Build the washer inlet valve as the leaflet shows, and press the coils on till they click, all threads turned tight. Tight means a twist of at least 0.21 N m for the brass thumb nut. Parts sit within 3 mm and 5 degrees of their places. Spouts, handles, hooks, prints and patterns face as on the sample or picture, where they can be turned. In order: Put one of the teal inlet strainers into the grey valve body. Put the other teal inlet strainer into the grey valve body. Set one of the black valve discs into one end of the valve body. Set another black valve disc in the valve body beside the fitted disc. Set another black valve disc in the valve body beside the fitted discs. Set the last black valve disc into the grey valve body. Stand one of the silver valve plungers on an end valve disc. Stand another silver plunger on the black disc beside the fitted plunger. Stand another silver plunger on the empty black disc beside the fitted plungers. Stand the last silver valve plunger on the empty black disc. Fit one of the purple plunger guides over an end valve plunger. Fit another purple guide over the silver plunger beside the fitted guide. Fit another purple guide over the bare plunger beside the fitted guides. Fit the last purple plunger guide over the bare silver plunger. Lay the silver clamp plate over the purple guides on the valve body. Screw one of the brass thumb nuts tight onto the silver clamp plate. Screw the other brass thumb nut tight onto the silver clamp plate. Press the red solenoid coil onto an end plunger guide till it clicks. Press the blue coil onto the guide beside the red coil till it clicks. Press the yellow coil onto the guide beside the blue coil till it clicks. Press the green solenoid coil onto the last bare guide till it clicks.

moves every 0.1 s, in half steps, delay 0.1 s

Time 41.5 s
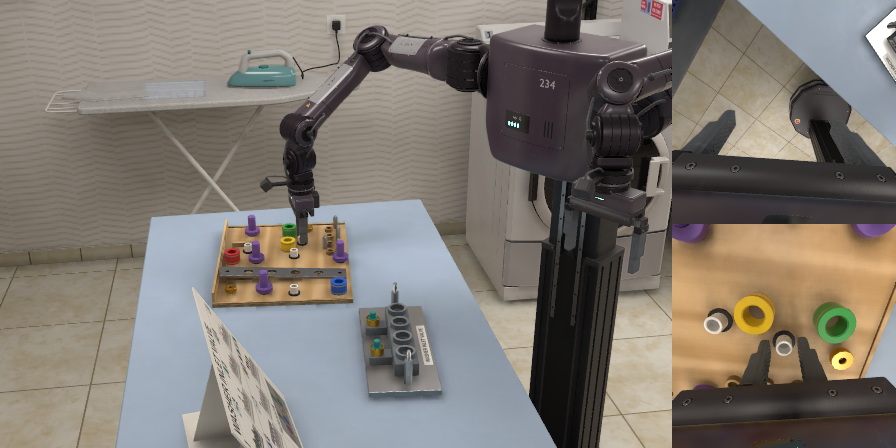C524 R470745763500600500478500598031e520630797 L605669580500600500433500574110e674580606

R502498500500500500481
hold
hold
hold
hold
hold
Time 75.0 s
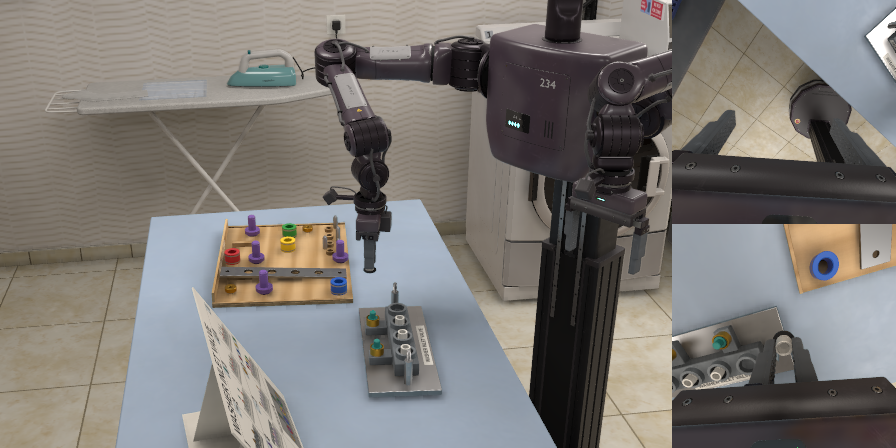C524 R515722675500600500512499599018e495627737 L605670580500600500433500574110e674580606

R552524431498490500500
R543536444498490500500
R526538467
R511532487e508512472
R502518500
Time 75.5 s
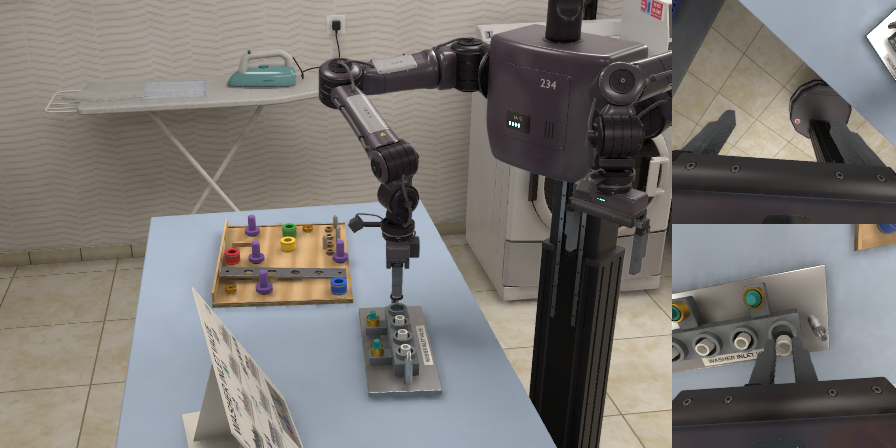C524 R526730659500600500504500600018e498632721 L606670580500600500433500574110e674581606

hold
hold
hold
hold
hold
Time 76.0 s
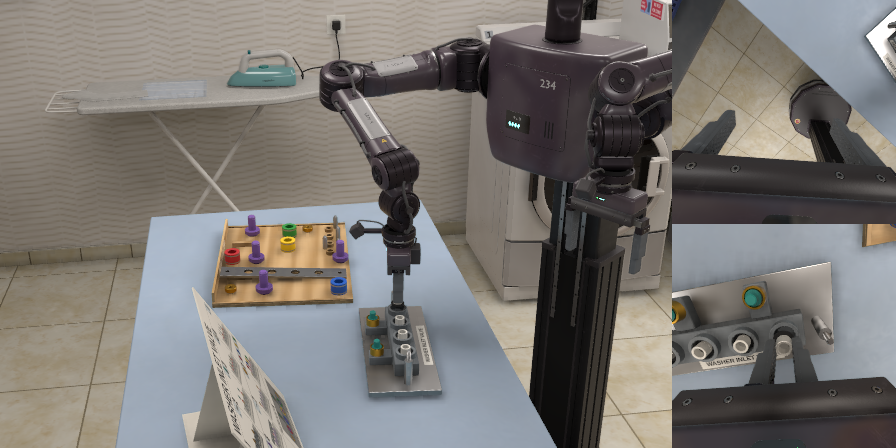C524 R526731659500600500504500600018e498632720 L605670580500600500433500574110e674581606

hold
R498500504
hold
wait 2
R502504504
R502510504
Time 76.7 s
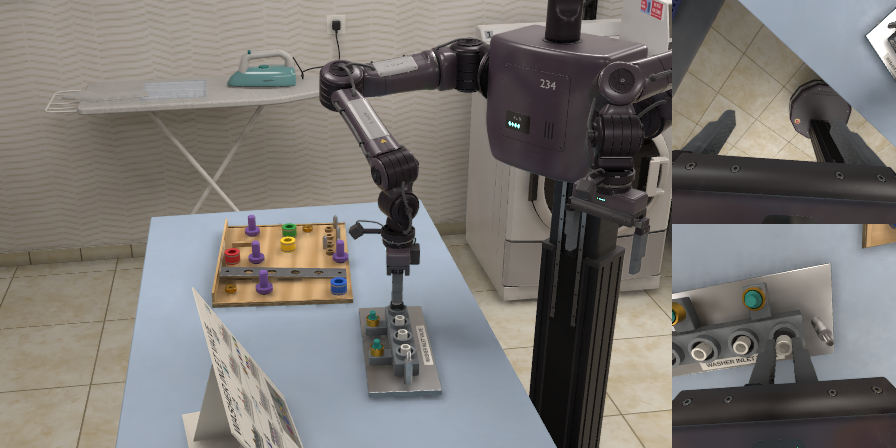C524 R526732659500600500504500600018e498632721 L605670580500600500433500574110e674581606

R502516504
R500518504
R500516502
R500512502
R500506504
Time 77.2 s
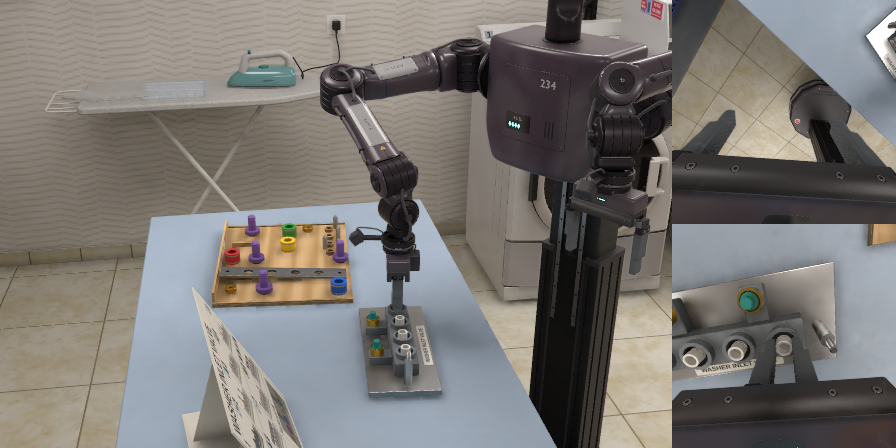C524 R526736659500600500504500600018e498635720 L605670580500600500433500574110e674581606

hold
hold
R500502504500500500510
R500502504500500500508
hold
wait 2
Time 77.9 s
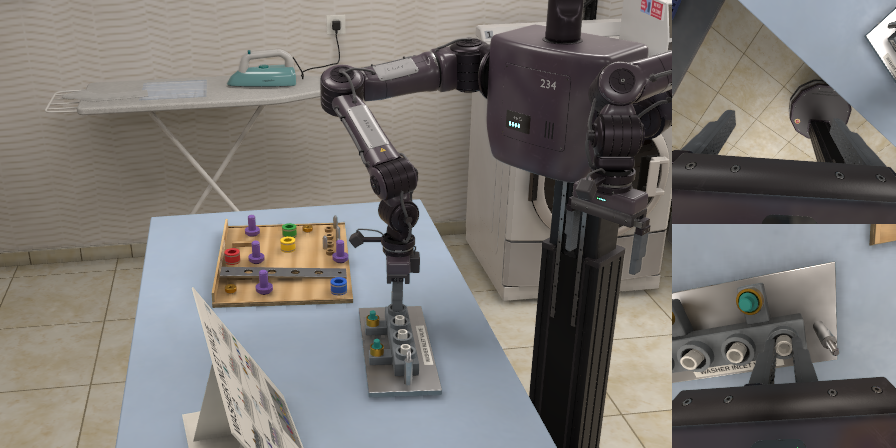C524 R526737660500600500504500600025e498635720 L605670580500600500433500574110e674581606

R502500502
R502490502
R500472504
R493454520
R483442545500500500497
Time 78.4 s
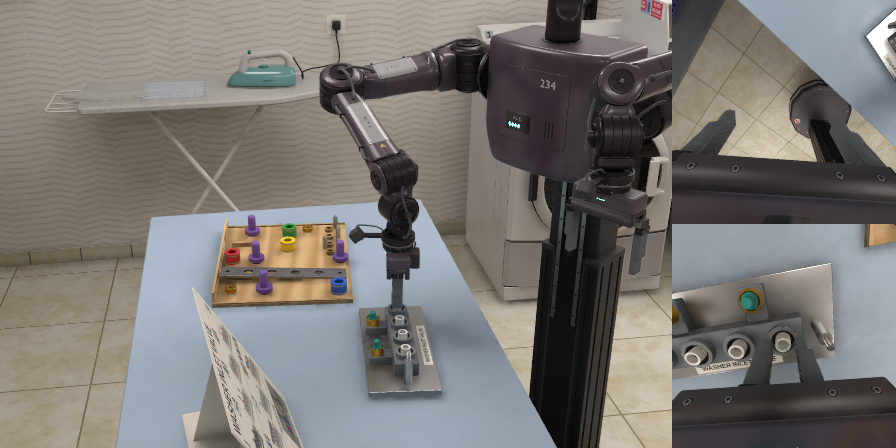C524 R525731661500600500504500600026e497632723 L605670580500600500433500574110e674581606

R472448572500500500497
R465464590
R460482598
R458492600e506490605
R458498602e514492603
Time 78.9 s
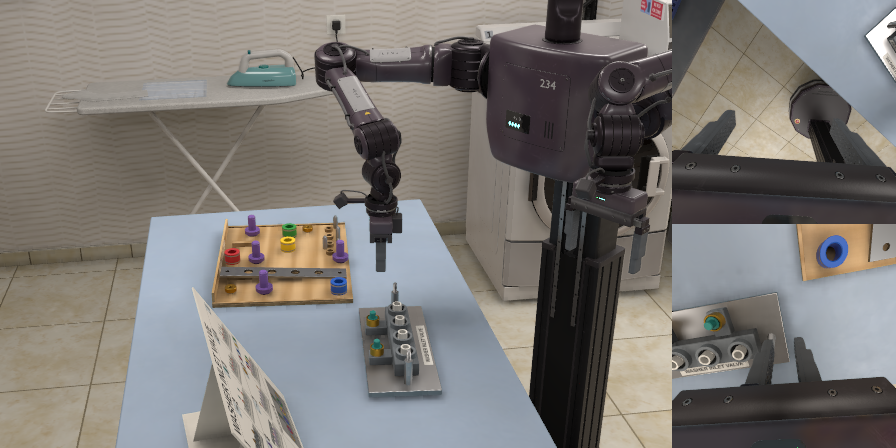C524 R515723684500600500504500600023e495627750 L605669580500600500433500574110e674581606

R460502600e524498608
R460508600e532504604
R460510600e540504599
R460512600
R460514600
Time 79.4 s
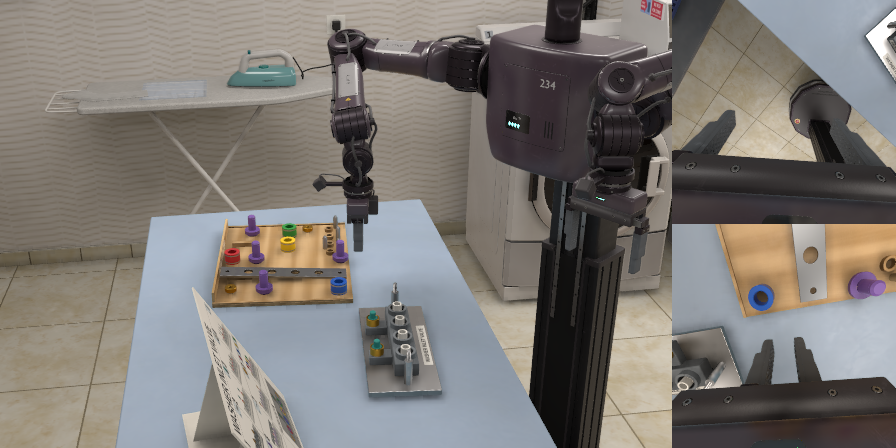C524 R504725712500600499504501600023e506628780 L605669580500600500433500574110e674581606

R462516598
R462518596
R460520598
R460522596
R464524594
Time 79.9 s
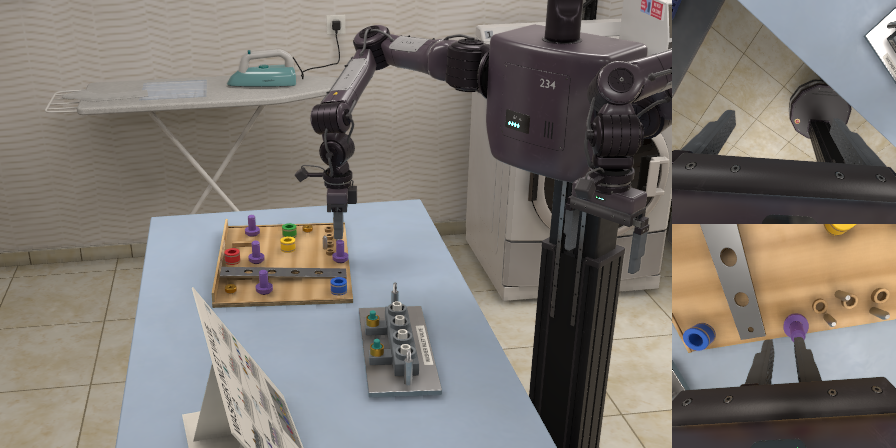C524 R492731739500600500504500600023e522630799 L605669580500600500433500574110e674581606

R465524588
R472522572e525504516
R481520549e512508507
R490514525e502500502
R497504510e498500498
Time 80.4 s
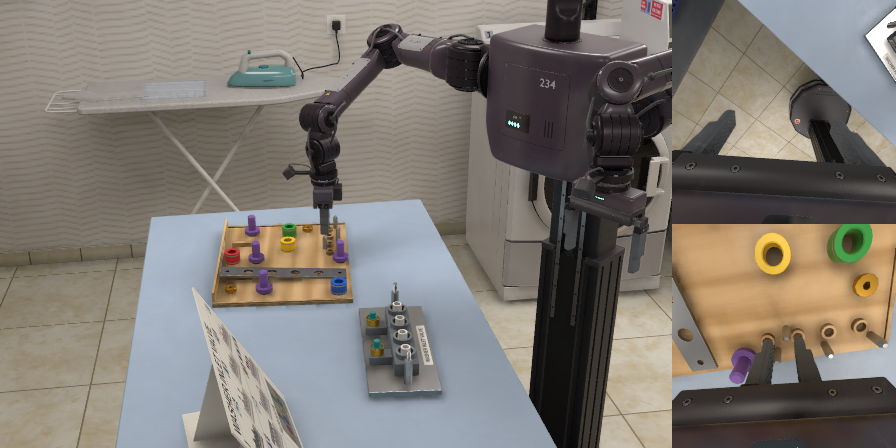C524 R485737756500600500504500600023e528630803 L605669581500600500433500574110e674581606

hold
hold
R504498500
hold
hold
